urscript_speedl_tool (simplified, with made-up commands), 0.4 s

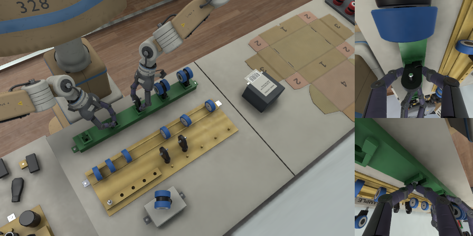R -155 898 447, 57 82 -7, 17 -3 99, 3, tips 0 -9 145, 0 11 146. L -66 890 524, -19 92 -34, 57 -18 -80, 32, tips 0 23 144, 0 -26 146. Base. Camera 942, 8 88 47, 100 -9 0

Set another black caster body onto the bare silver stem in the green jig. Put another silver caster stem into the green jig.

right: speedl(in_tool([-0.002, -0.004, -0.002, 0.00, 0.00, 0.00]), a=5)
right: rq_move(240)
right: set_thumb([0.000, -0.030, 0.011])
right: set_index([0.000, 0.044, 0.016])
left: speedl(in_tool([-0.002, 0.000, 0.000, 0.00, 0.00, 0.00]), a=5)
left: rq_move(183)
left: set_thumb([0.000, 0.083, 0.036])
left: set_index([0.000, -0.121, 0.061])
set_base([0.000, 0.000, 0.000])
